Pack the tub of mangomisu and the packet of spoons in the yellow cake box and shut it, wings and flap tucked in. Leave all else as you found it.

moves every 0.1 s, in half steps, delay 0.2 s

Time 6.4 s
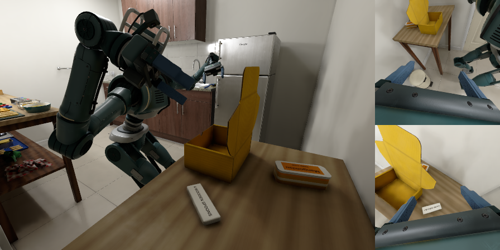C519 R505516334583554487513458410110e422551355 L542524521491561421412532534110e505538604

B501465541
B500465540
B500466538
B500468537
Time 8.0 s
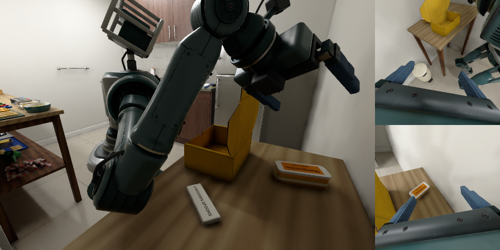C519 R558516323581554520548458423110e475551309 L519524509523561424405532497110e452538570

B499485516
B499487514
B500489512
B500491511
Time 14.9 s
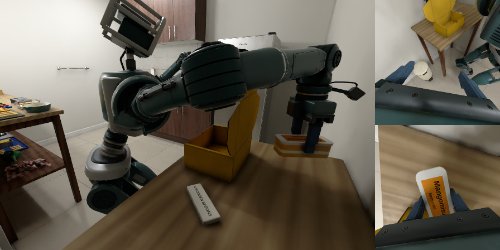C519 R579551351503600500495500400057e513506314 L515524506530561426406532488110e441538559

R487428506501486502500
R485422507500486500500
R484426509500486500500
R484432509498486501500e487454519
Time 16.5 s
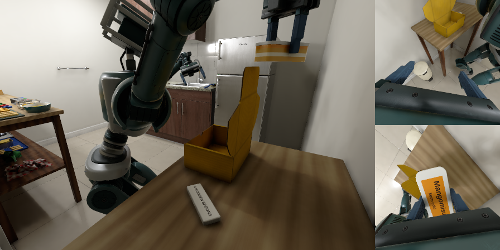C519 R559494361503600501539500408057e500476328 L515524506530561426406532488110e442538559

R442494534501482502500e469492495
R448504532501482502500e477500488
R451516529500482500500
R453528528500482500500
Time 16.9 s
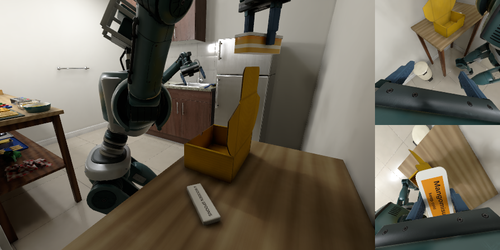C519 R546490368503600501551500414057e493472328 L515524506530561426406532488110e441538559

R454544527501482502500
R459556523501482502500
R469558516500484500500
R476556513502486499500
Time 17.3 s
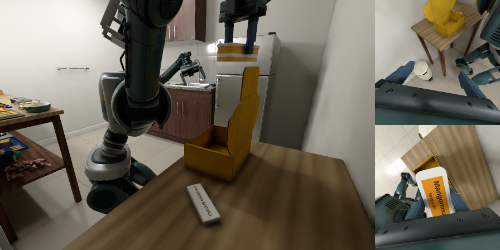C519 R536496374502600501562500422057e489475324 L515524506530561426406532488110e441538559

R482566510503486500500
R484578509501486502500
R488574505500486500500
R491566502500488500500
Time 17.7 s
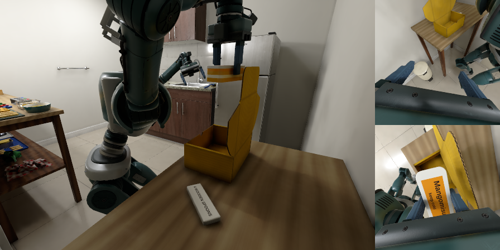C519 R530510377502600502571500429057e489481317 L515524506530561426406532488110e441538559

R494574500500488500500
R496588498500486500500e522550473
R502594496500484500500
R505590493500484500500
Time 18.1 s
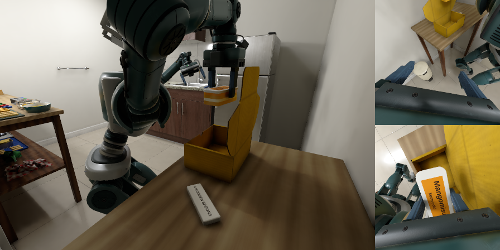C519 R528524377502600503576500435057e491488312 L515524506530561426406532488110e441538559

R505572493500488500500
R505550496500492500500
R502526499
hold
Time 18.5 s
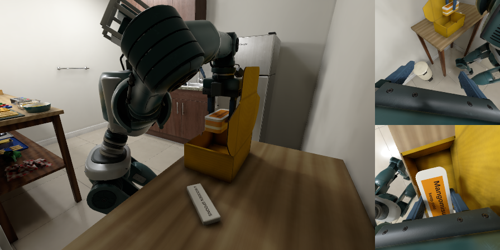C519 R529545376502600503584500445057e495499307 L515524506530561426406532488110e441538559

hold
hold
hold
hold
R503516500
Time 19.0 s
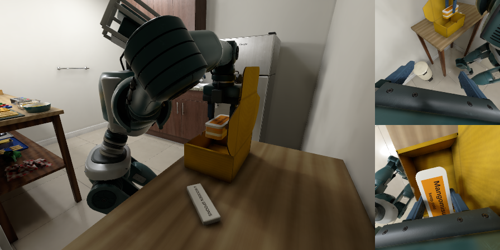C519 R529549376502600503584500446057e496501307 L515524506530561426406532488110e441538559

R505536503
R508556506
R509568508
R508570509
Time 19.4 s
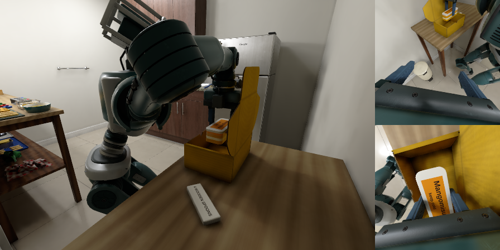C519 R530554376501600503584500446057e497502307 L515524506530561426406532488110e441538559

R507560508
R507548505
R503536503
R500528500
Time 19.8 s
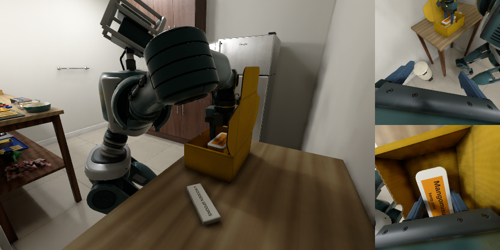C519 R532568378501600503584500446057e501503308 L515524506530561426406532488110e441538559

R500524500500500500517
R500516500
Re502508499
hold
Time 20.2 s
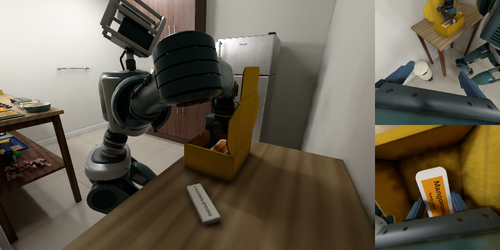C519 R532574378501600503584500446061e503504309 L515524506530561426406532488110e441538559

hold
hold
hold
R499486498
R497468497
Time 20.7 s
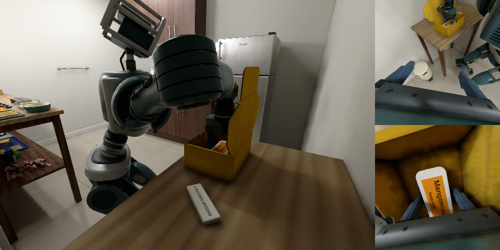C519 R532574378501600503584500446074e503505309 L515524506530561426406532488110e442538559

R495448494
R495434491
R494428490
R494432490
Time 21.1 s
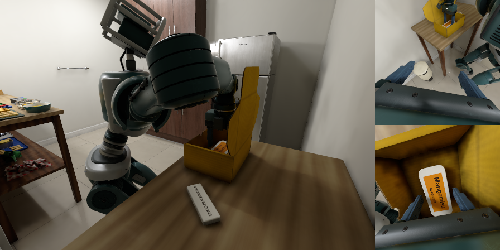C519 R531568377501600503584500446074e501505307 L515524506530561426406532488110e442538559

R496446493
R496464495
R499482498
hold
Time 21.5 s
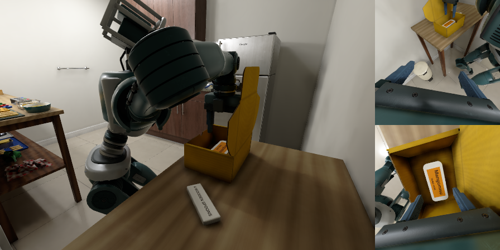C519 R530554375502600503584500446074e497503306 L515524506530561426406532488110e442538559

hold
hold
B500501498
B500504491
B501508482
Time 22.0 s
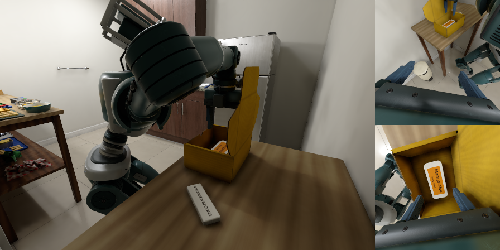C519 R530552375501600503584500446074e496503306 L515524506530561426406532488110e442538559

B501512472
B502517462
B502521453
B503524445
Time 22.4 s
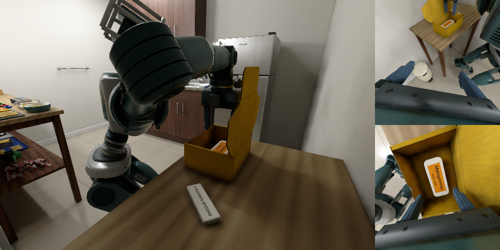C519 R527552374502600503582500442074e490503307 L518524505526561425405532493110e448538561

B503526438
B504529432
B504532428
B504534423
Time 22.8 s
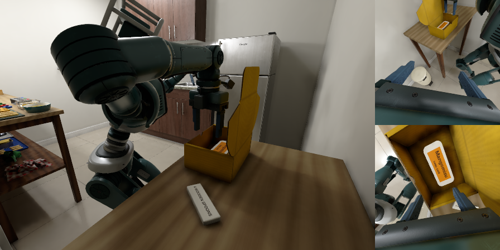C519 R516552370502600502571500430074e469503310 L528524501514561422405532508110e468538568

B505534421
B505535419
B505536418
B505535418
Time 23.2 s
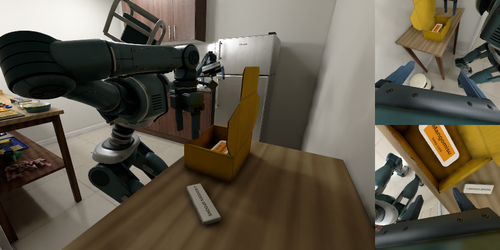C519 R500552369503600502554500416074e440503320 L541524493496561421410532529110e497538572

B505534421
B504533424
B504531428
B504528434
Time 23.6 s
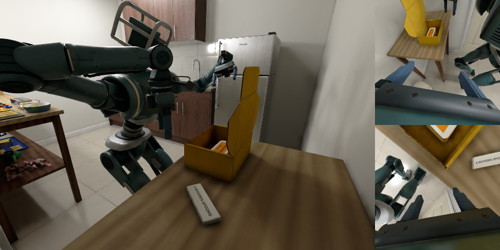C519 R483552371503600501532500405074e413503338 L553524482477561424419532550110e530538569

B503525441
B502523448
B502519456
B502515465
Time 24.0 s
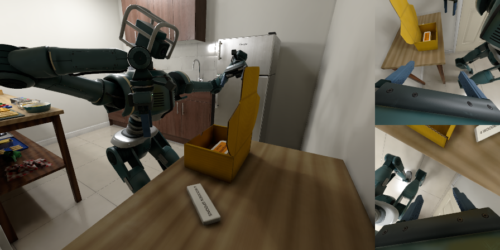C519 R470552375503600501512500401074e395503358 L561525470462561430431532565110e555538560

B501511474
B500507484
R498500501
hold
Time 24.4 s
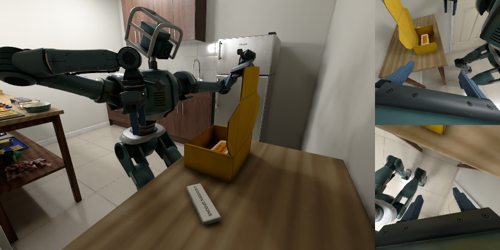C519 R463552379503600500501500400074e386503370 L564525463455561435439532572110e568538553

hold
R512500487496508498500 B500500499
R525498473493516498500
R532498464490522498500
